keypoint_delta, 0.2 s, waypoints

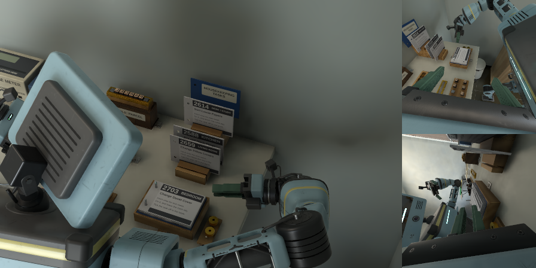R 46 1210 987, -98 16 14, 19 95 26, 14. L -361 1040 988, 82 54 -18, -31 14 -94, 110. Base. Camera 1295, 0 71 70, 100 0 0

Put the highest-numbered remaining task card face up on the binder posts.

R509487516500514502505506518 L500500501500500499500500499 B500500500
